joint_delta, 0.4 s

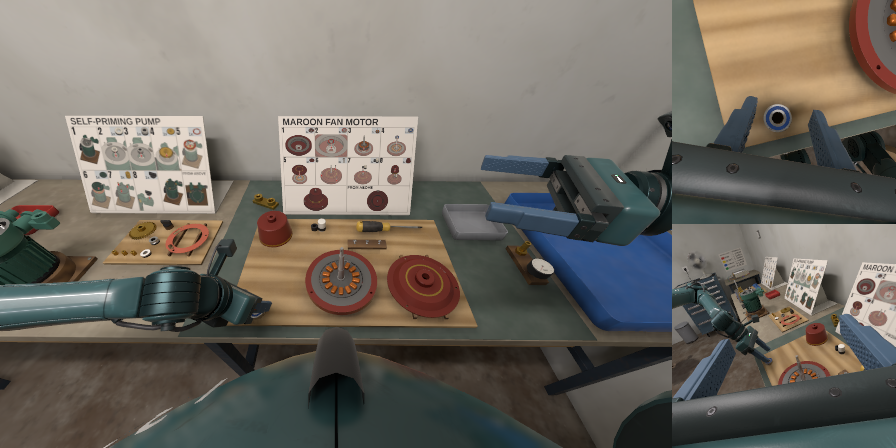R joints -36 76 42 131 -28 41 -63, 361 -204 1159, 37 93 -9, 93 -37 -3, 110. L joints 67 64 -98 138 -144 64 61, 357 176 865, 43 -19 -88, -42 -91 -1, 55. Torso joints 405. Base. Head 0 45. Camera 111 0 1336, 71 0 -70, 0 -100 0

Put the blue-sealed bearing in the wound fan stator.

L451487487460440469516500 B500500500
